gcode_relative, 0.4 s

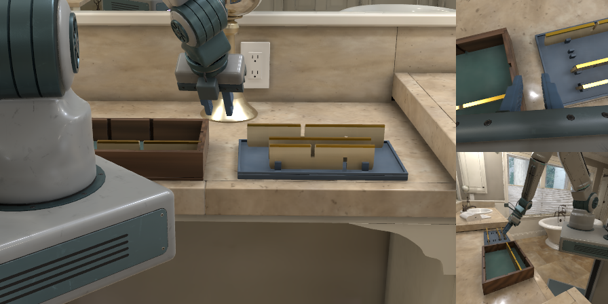R 517 191 118, 49 35 -80, 60 -80 2, 26. Base. Camera -275 -705 463, 63 70 -34, 74 -67 0

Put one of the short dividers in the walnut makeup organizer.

G91 G1 X21.2 Y-22.7 Z0.1 A0.0 B0.1 C16.5 S26.2
